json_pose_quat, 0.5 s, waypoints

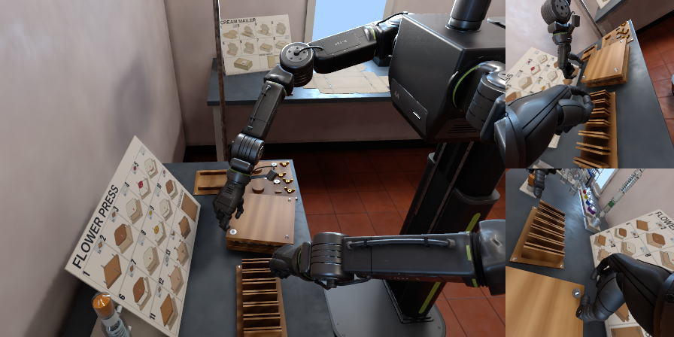R 574 115 88, 0 0 -100, 60 80 0, 18, tips 14 18 90, 14 60 92, 5 37 63, -8 34 55, -18 33 50. L 455 310 123, 0 0 -100, -54 84 0, 0, tips 28 -66 79, 24 -93 101, 4 -33 54, -8 -32 50, -18 -31 46. Base. Camera 564 719 736, -6 -79 -61, -100 7 0
{"right": {"position": [0.574, 0.115, 0.088], "rotation": [0.000, 0.317, 0.949, 0.000], "gripper": 0.018, "thumb": [0.014, 0.018, 0.090], "index": [0.014, 0.060, 0.092], "middle": [0.005, 0.037, 0.063], "ring": [-0.008, 0.034, 0.055], "little": [-0.018, 0.033, 0.050]}, "left": {"position": [0.455, 0.310, 0.123], "rotation": [0.000, -0.283, 0.959, 0.001], "gripper": 0.000, "thumb": [0.028, -0.066, 0.079], "index": [0.024, -0.093, 0.101], "middle": [0.004, -0.033, 0.054], "ring": [-0.008, -0.032, 0.050], "little": [-0.018, -0.031, 0.046]}, "base": [0.000, 0.000, 0.000]}

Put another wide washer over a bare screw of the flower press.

{"right": {"position": [0.475, -0.047, 0.095], "rotation": [0.000, 0.200, 0.980, -0.001], "middle": [0.005, 0.037, 0.062], "ring": [-0.008, 0.034, 0.056], "little": [-0.018, 0.033, 0.049]}, "left": {"position": [0.454, 0.310, 0.123], "middle": [0.005, -0.033, 0.054], "ring": [-0.008, -0.031, 0.050], "little": [-0.018, -0.031, 0.047]}}
